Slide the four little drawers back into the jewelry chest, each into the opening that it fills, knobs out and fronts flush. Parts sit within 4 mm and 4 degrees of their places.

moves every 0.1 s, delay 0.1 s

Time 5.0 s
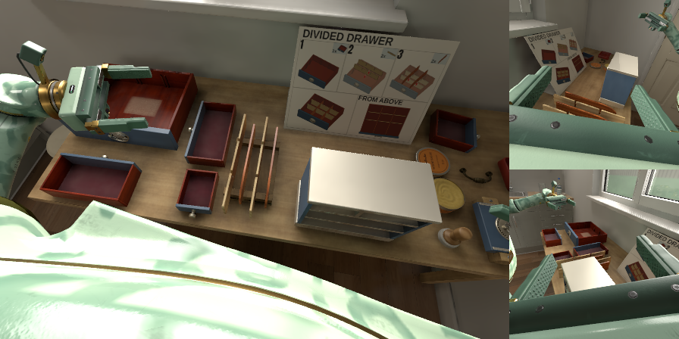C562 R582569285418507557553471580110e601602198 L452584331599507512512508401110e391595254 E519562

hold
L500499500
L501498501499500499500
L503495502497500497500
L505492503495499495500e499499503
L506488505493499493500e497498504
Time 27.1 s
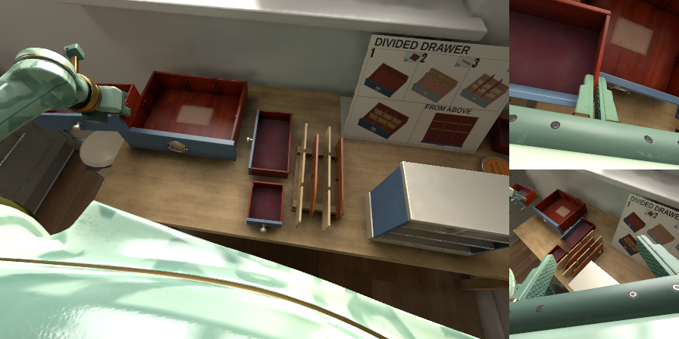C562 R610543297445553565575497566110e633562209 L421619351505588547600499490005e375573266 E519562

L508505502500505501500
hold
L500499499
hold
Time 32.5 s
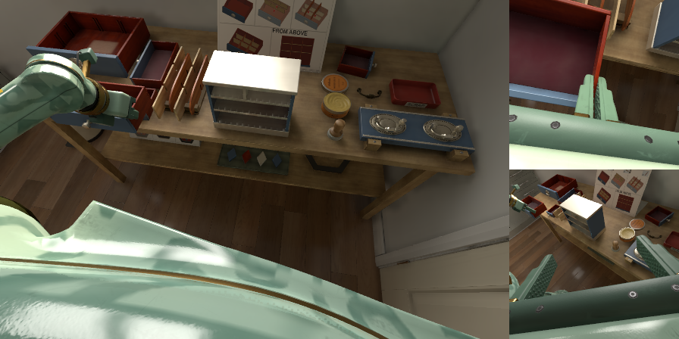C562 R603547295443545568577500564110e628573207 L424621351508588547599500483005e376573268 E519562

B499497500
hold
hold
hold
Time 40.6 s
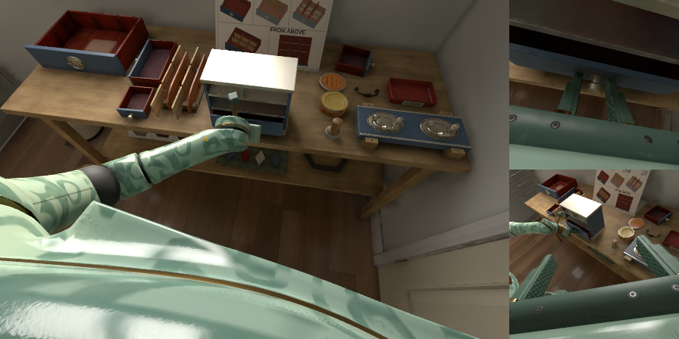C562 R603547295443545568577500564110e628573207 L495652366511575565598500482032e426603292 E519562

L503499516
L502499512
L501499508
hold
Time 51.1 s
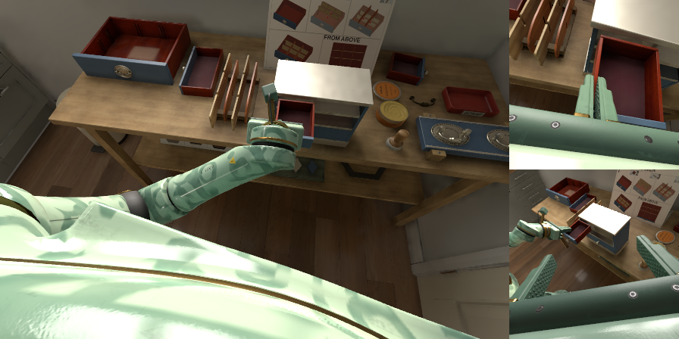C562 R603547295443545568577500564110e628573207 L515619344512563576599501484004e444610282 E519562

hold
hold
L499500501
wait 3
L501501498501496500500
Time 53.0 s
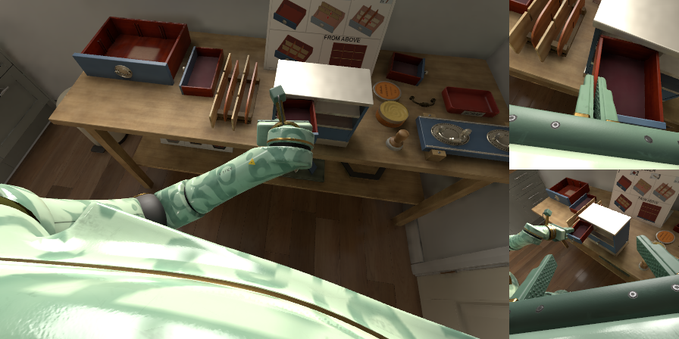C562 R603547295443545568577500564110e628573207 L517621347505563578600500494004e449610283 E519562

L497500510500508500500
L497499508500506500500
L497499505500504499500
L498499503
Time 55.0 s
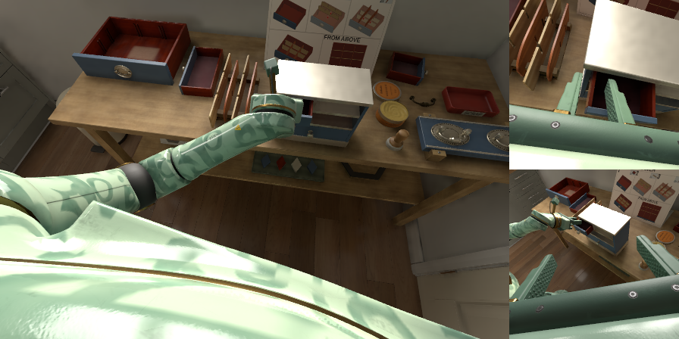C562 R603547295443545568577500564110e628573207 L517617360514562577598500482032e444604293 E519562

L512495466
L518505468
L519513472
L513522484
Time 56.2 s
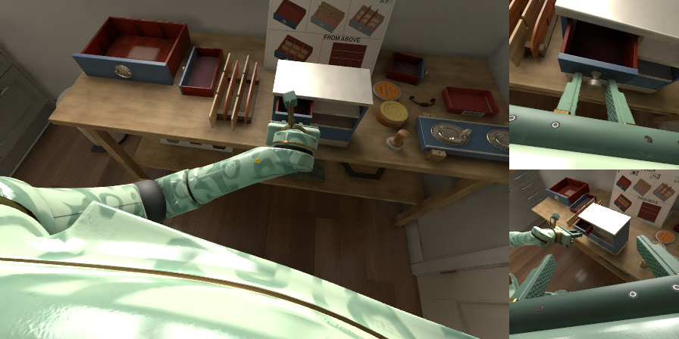C562 R603547295443545568577500564110e628573207 L526626349514562577598500482032e450608287 E519562

L504494522
L504496525
L504498524
L503499517
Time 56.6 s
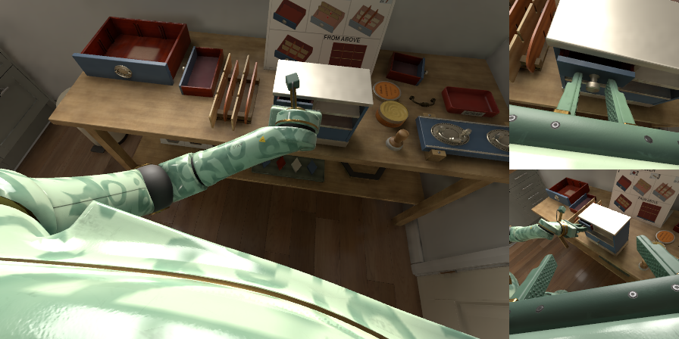C562 R603547295443545568577500564110e628573207 L528624359514562577598500482032e452604293 E519562

L502499510
hold
hold
hold
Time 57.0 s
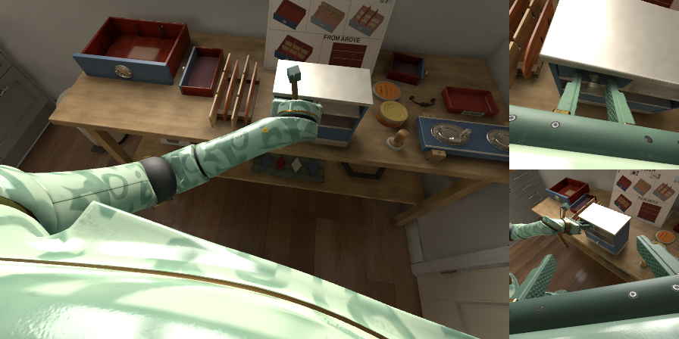C562 R603547295443545568577500564110e628573207 L529624363514562577598500482032e454602296 E519562

L497495487
L494488474
L489481468
L483477472501502500500
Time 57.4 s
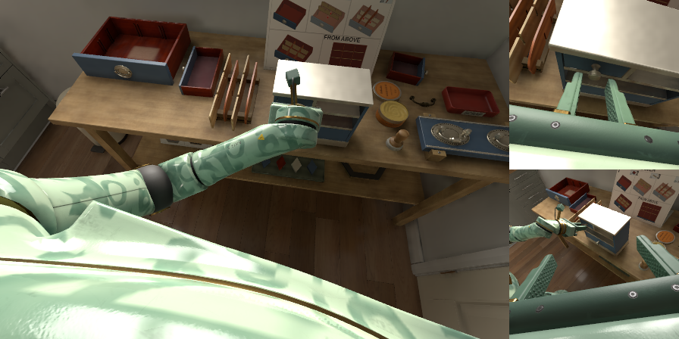C562 R603547295443545568577500564110e628573207 L527620355515562577598500482032e453604293 E519562

L474474491501504500500
L467472511501504500500
L464472519501505500500
L463471519502506500500
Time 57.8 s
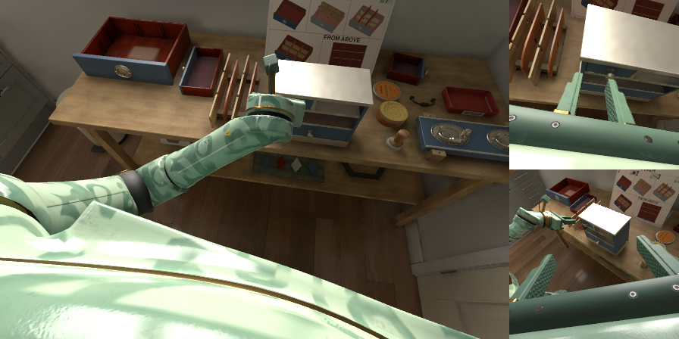C562 R603547295443545568577500564110e628573207 L515608354519561577597500476032e444606291 E519562

L463471519502505500500
L463472519502505500500
L463473519501505500500
L462473519501505500500
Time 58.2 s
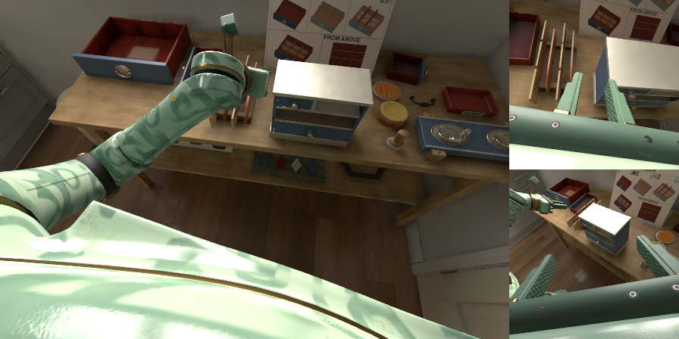C562 R603547295443545568577500564110e628573207 L497595363527559576594500467032e423598298 E519562

L462473518502505500500
L463474517502505499500
L468478515501504499500
L475484512501503500500e477484499
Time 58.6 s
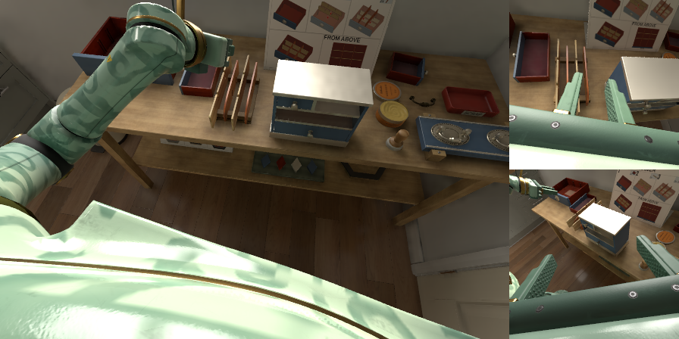C562 R603547295443545568577500564110e628573207 L483585370532557576592501460032e410590300 E519562

L487491506501502500500
L496497501
hold
L500500500
hold
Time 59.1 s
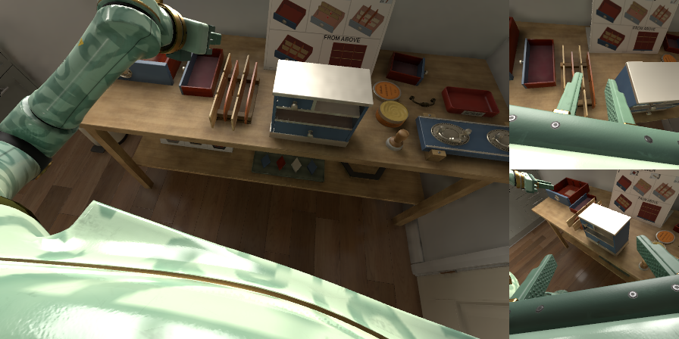C562 R603547295443545568577500564110e628573207 L478582372534556575591501458032e403585300 E519562

B502498503
B507494507
B512489512
B516485517
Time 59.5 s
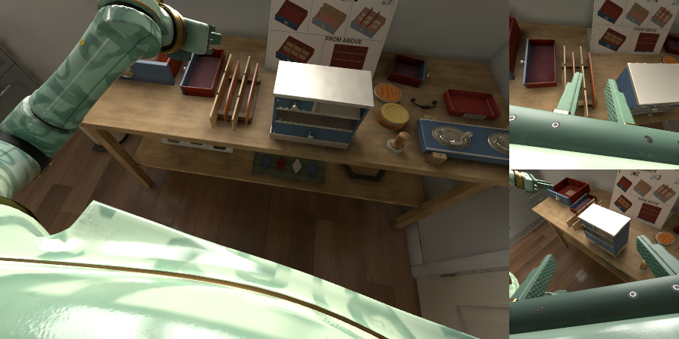C562 R604547295443545568577499564110e628573206 L478582372534556575591501458032e403585300 E519562

B520481522
B523478526
B526475528
B528473530
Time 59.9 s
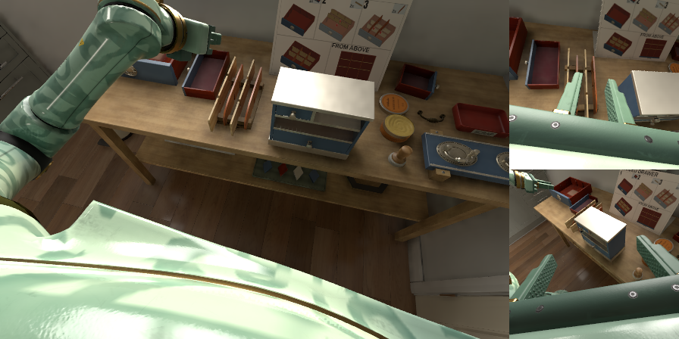C562 R603547295443545568577500564110e626573205 L478582372534556575591501458032e402585300 E519562

B529473532
B530472532
B530472531
B528474530
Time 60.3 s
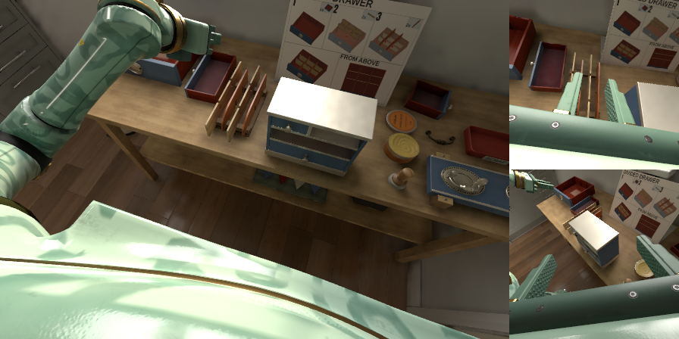C562 R603547295443545568577500564110e628573207 L478582372534556575591501458032e403585300 E519562

B526476528
B523478525
B519481521
B516485517
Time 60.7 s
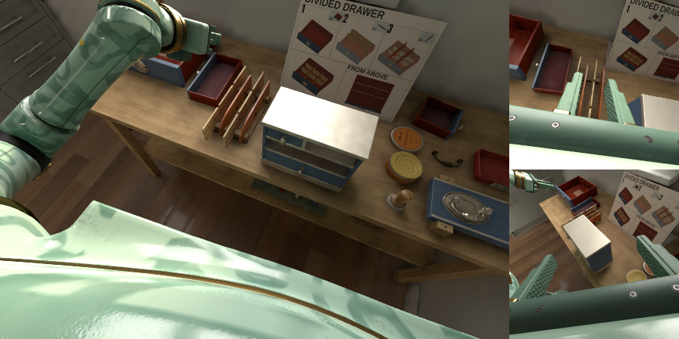C562 R603547295443545568577500564110e626573205 L478582372534556575591501458032e402585299 E519562

B512489512
B506494507
B503496504
L498499498500500500500 B505492507
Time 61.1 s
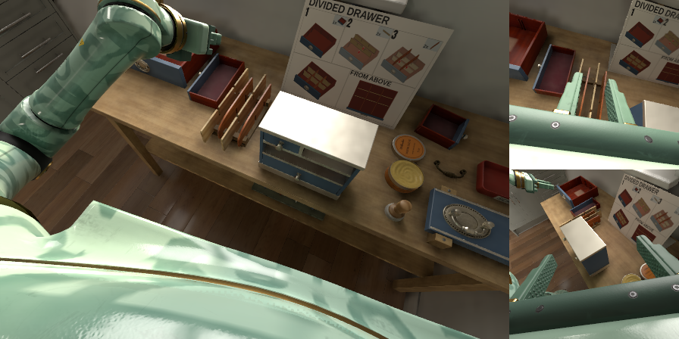C562 R603547295443545568576500564110e628573207 L478582372534556575591501458032e403585300 E519562

B509484515
B515475523
B520467531
B524460537
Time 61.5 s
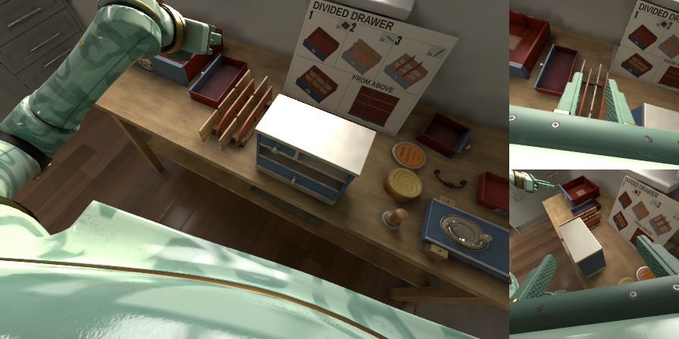C562 R603547295443545568577500564110e626573205 L478582372534556575591501458032e402585301 E519562

B527457540
B528455542
B528455542
B527457540
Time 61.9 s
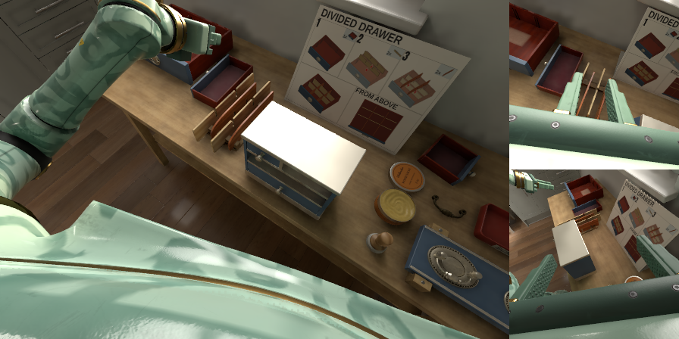C562 R603547295443545568577500564110e628573207 L478582372534556575591501458032e403585300 E519562

B523462536
B519468529
B514476522
B509486513
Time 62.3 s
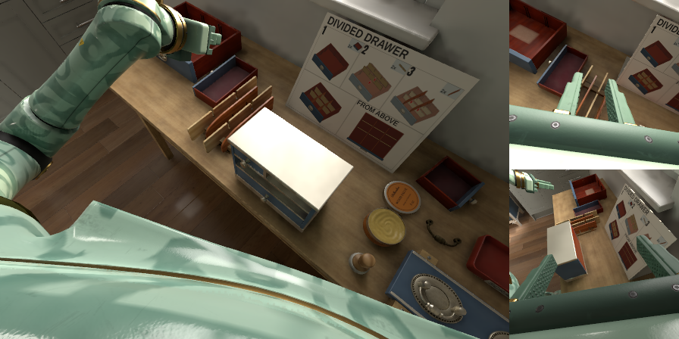C562 R603547295443545568576500564110e626573205 L477582372534556575591501458032e402585300 E519562

hold
hold
hold
hold
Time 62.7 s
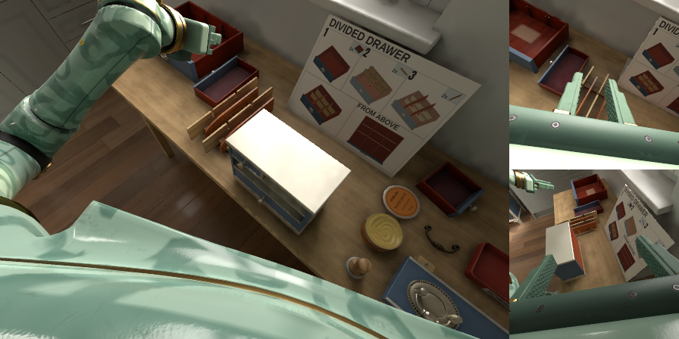C562 R603547295443545568576500564110e628573207 L478582372534556575591501458032e403585300 E519562

hold
hold
hold
E496499
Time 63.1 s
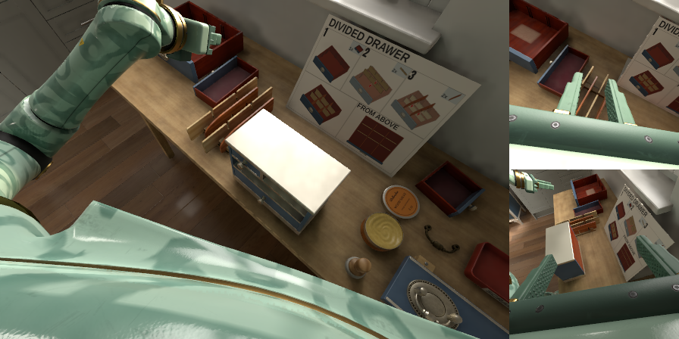C562 R603547295443545568577500564110e628573207 L478582372534556575591501458032e403585300 E519562

E479495
E450489
E417481
E388475
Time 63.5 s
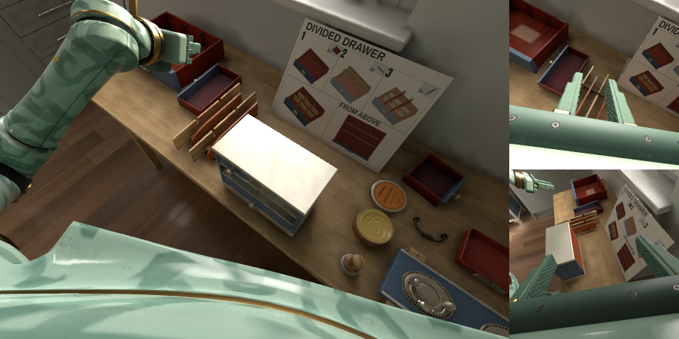C561 R595547307435545561568500573110e630573223 L460583368524556579595501470032e396585286 E512560

E368470
E361469
E368470
E386474
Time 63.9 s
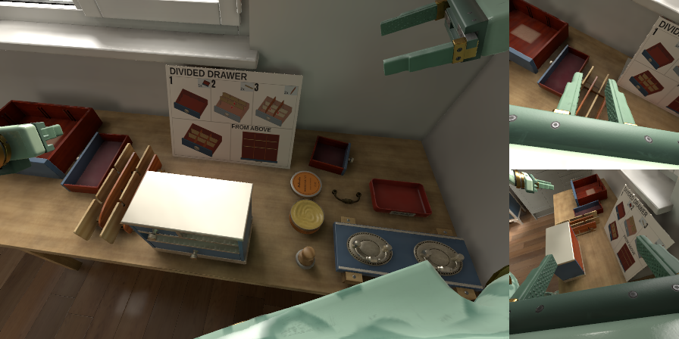C552 R533550346411545510511500599110e611576300 L388585315472556578595501533032e385588211 E475552

E416481
E451489
hold
hold
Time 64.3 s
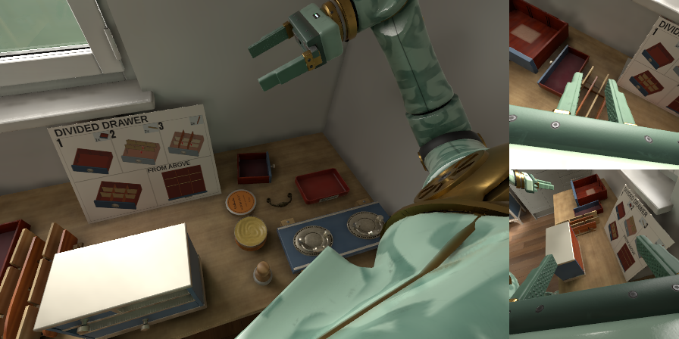C549 R499551350412545485483500598110e588577327 L369586280452556567582501558032e395589179 E459548

hold
hold
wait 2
R498513509500501498460
R495527518501502495460
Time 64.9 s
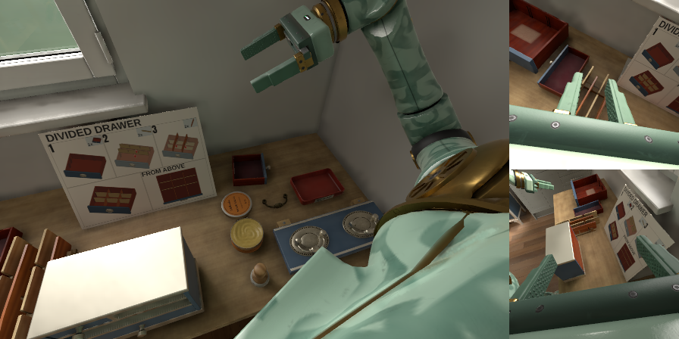C548 R497551350412545483481500598110e586577328 L368586278451556566581501559032e396589177 E458548

R490534526502503491460
R486537532502504488462
R486540531502504488500e491492511
R490544526502504490500e489501506
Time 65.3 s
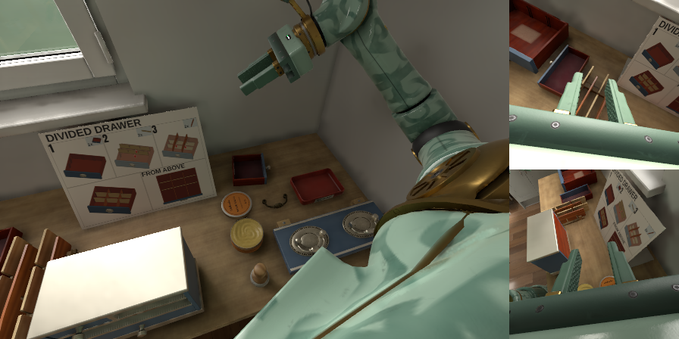C548 R493565361418556487485500599032e586574331 L368586278451556566581501559032e396589177 E458548

R495548520501504492500e493508500
R499550515501503494500e496512496
R502551512501502496500e498515492
R506550510501501497500e500515490
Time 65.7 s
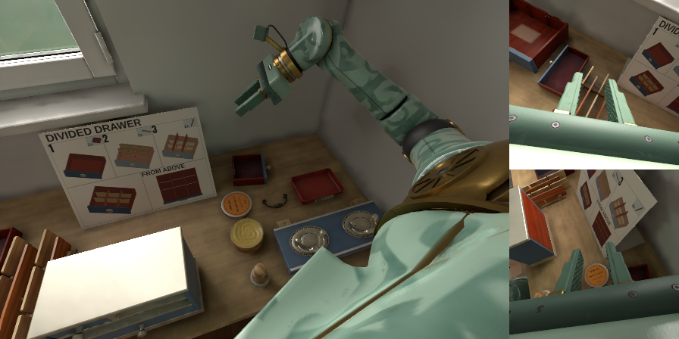C548 R490586370425566492489500599032e582577331 L368586278451556566581501559032e396589177 E458548

R510550509e502515489
R513550509500501498500e502514489
R517548509500501498500e502512489
R521547509500501498500e503511489
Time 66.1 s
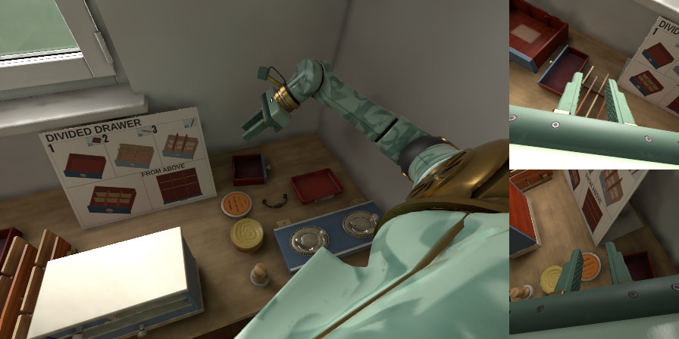C548 R494609375427568493490500600032e582583327 L368586278451556566581501559032e396589177 E458548

R524546510501501498500e502509491
R525545510501501498500e500508493
R524544510500501498500e497509495
R521544509500501497500e492510498
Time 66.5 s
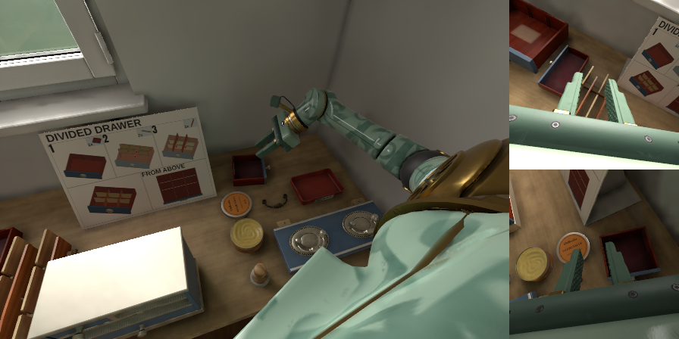C548 R505632380429570494491500600032e582589322 L368587278451556566581501559032e396590177 E458548

R511539507
R502530504
R498517501
hold
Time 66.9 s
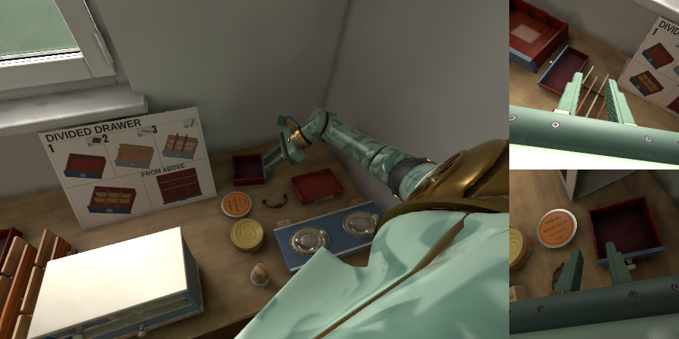C548 R509647382430571494492500600032e578592322 L368586278451556566581501559032e396589177 E458548

hold
hold
hold
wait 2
R501499500
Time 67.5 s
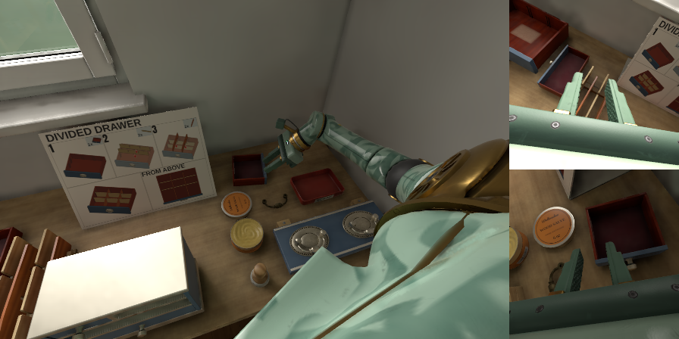C548 R509648382431572495492500600032e578592322 L368586278451556566581501559032e396589177 E458548

hold
R500499500
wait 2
R495509498500499500500
R489519496500499499500
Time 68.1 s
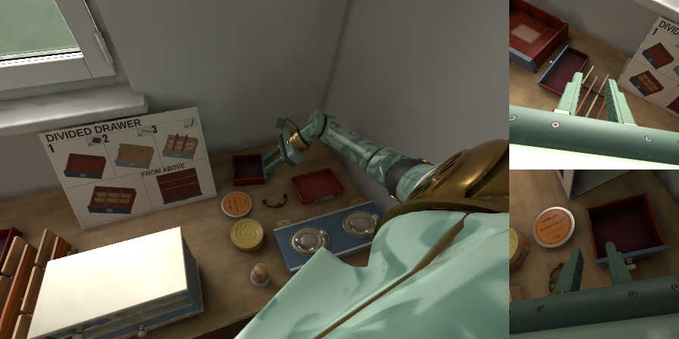C548 R509648382431572495492500600032e578592322 L368586278451556566581501559032e396589177 E458548

R486525496500499499500
R486526496500499499500
R489522497
R492516498
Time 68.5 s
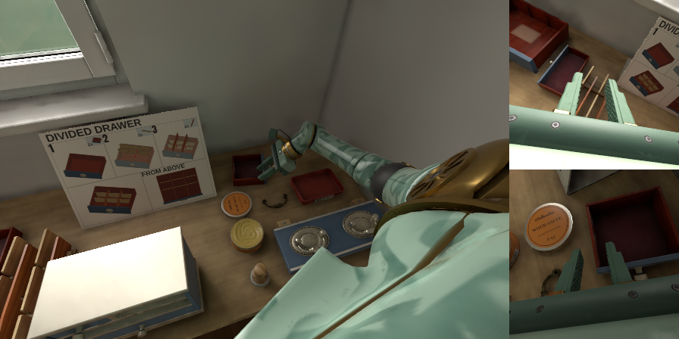C548 R504658381431572493490500600032e570596322 L368586278451556566581501559032e396589177 E458548

R495512499
R497509499500500500500
R498505499
hold
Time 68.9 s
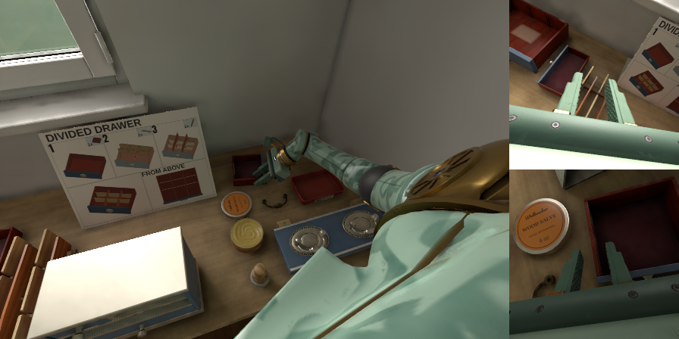C548 R501664380432573493490500600032e565598323 L368586278451556566581501559032e396589177 E458548

R500499500
R501499500500500500468
hold
hold
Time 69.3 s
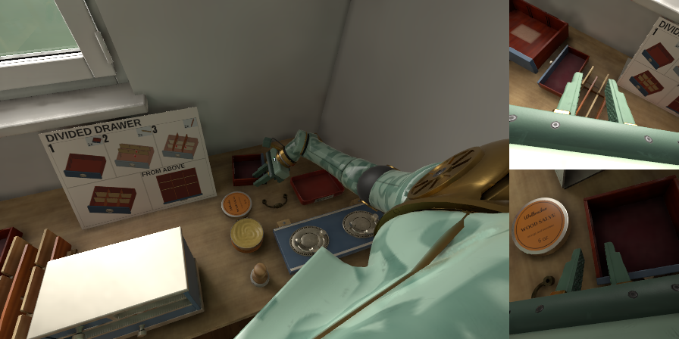C548 R501664380432573493490500600014e565598323 L368586278451556566581501559032e396589177 E458548

hold
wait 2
R500485500
R499469500
R499458499500502500500e522493497
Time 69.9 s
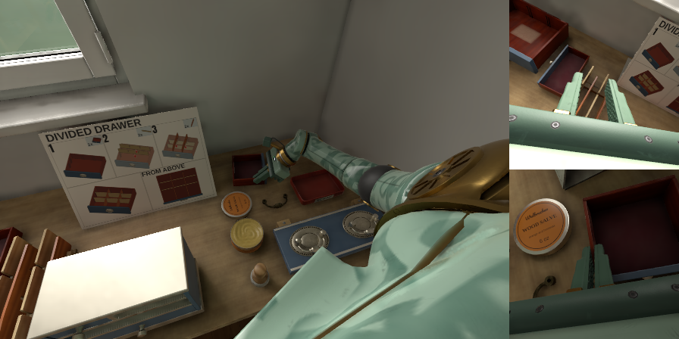C548 R501662380432573493490501600004e567597322 L368586278451556566581501559032e396589177 E458548

R498453498500503501500
R496452496500504501500
R493452495500505501500
R491453494500507501500e515492498
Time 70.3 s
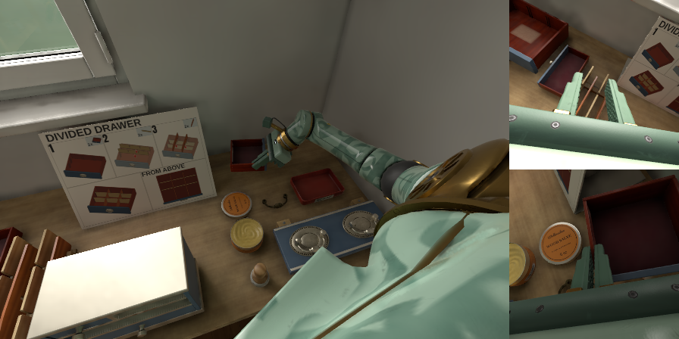C548 R499640379432573497496500600004e579591322 L368586278451556566581501559032e396589177 E458548

R490453493500509501500e512494498
R489452492500511501500e510493499
R490453492500513501500e508493500
R493452494500513501500e507491503
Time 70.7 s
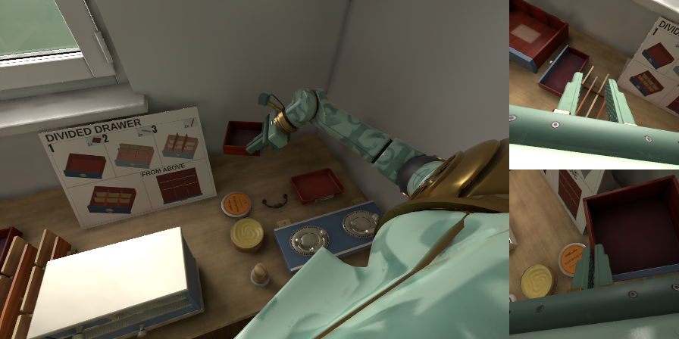C548 R495619376432573508512500599004e584588322 L368586278451556566581501559032e396589177 E458548

R496452495500512501500e505489506
R496452497500511501500e502487510
R492453497500510501500e497486514
R481462493501508501500e487490516
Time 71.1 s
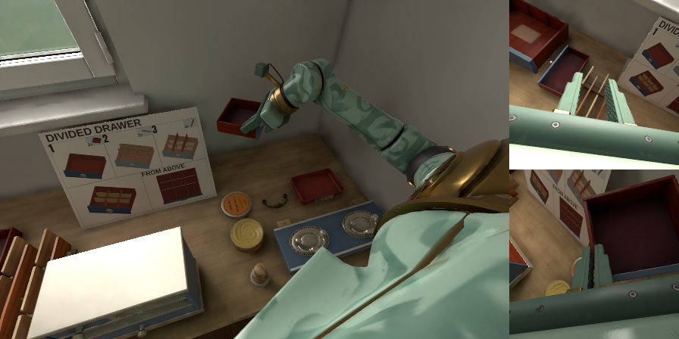C548 R492598374434572521530500595004e584582326 L368586278451556566581501559032e395589177 E458548

R468473487501507500500e476495518
R460487483500506500500e469503516
R459498481500504501500
R465505483
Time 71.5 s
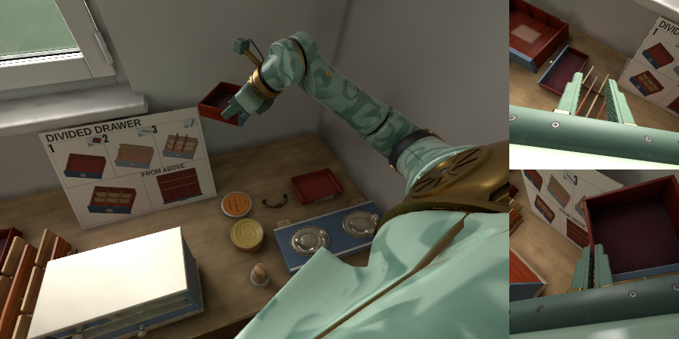C548 R481589369437573527539500592004e575582332 L368586278451556566581501559032e396589177 E458548

R474507486e484501505
R487504492e494497504
R497501497e500499501
hold
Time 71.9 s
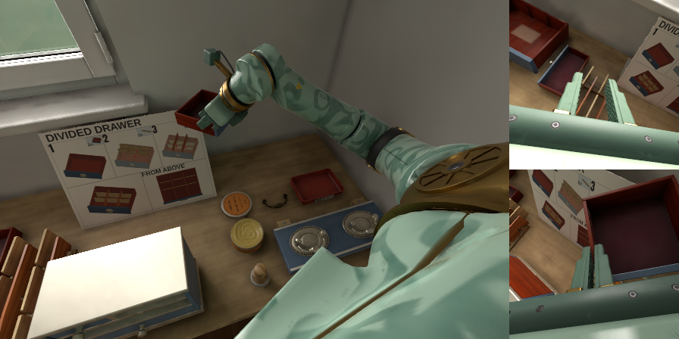C548 R469591363437572528541500591004e567583334 L368586278451556566581501559032e396589177 E458548

hold
hold
B501506496
B503516489
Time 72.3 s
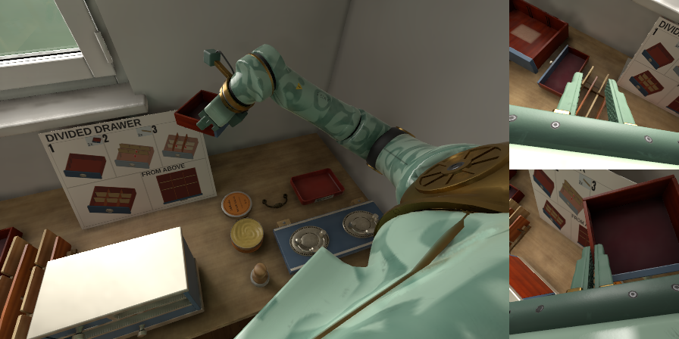C548 R469591363436572528540500591004e567583334 L368586278451556566581501559032e396589177 E458548

B504527482
B506537475
B507546469
B508551465
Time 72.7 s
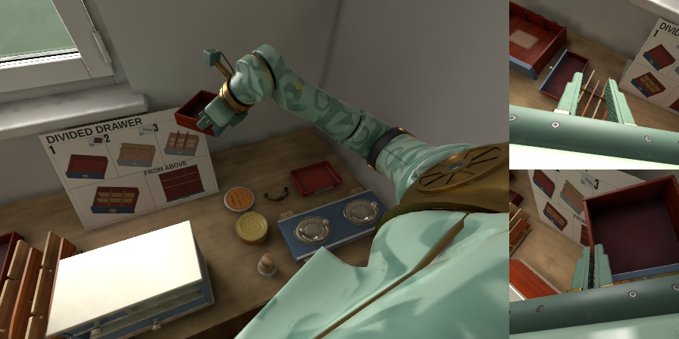C548 R469591363436572528540500591004e567583334 L368586278451556566581501559032e395589177 E458548

B510555463
B510557462
B509555463
B508551465
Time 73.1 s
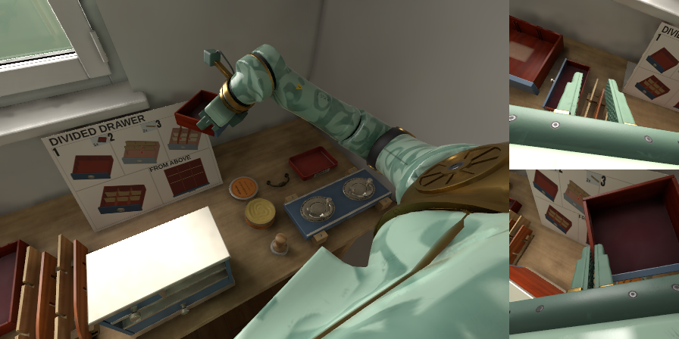C548 R469591363437572528540500591004e568583334 L369586278451556566581501559032e396589177 E458548

B507545470
B506537475
B504527482
B502516490
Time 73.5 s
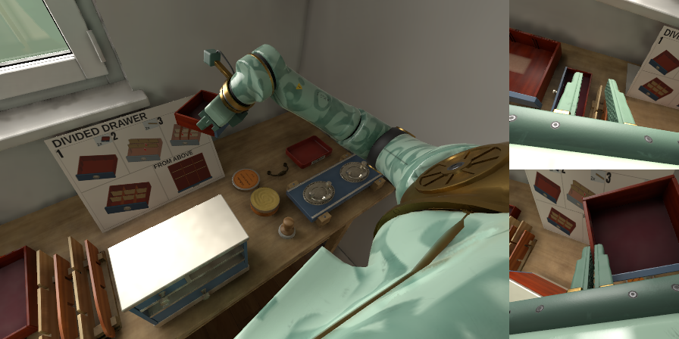C548 R469591363437572528541500591004e568583336 L369587278451556566581501559032e398589178 E458548

B501507495
B500507495
B498515490
B496523485
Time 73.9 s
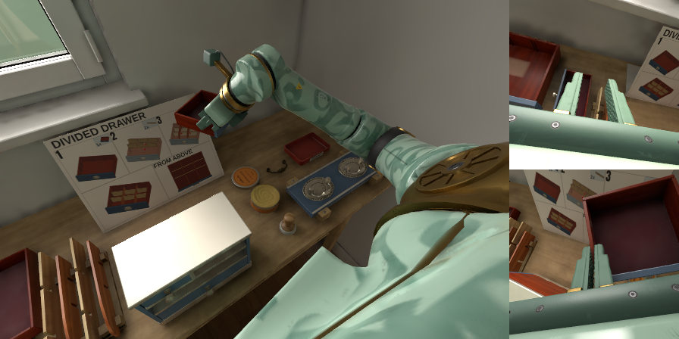C549 R469592363436572528540501591004e567583333 L368586277451556566581501559032e395589176 E458548

B496531480
R500498499501501500500 B495538475
B494543471
B494547468
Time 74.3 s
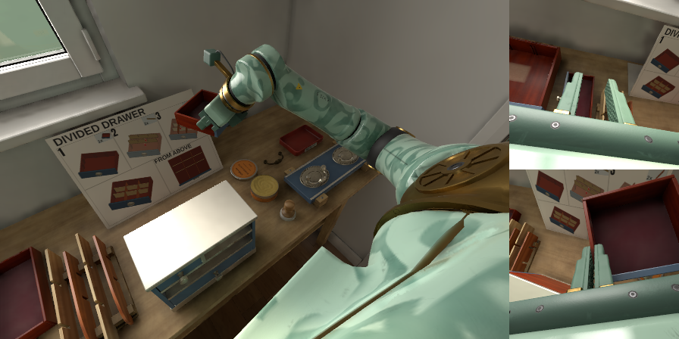C549 R469591363437572529541500591004e567583337 L368586278451556566581501559032e397589177 E458548

B494549467
R500500499 B494551466
B495549467
B495546469
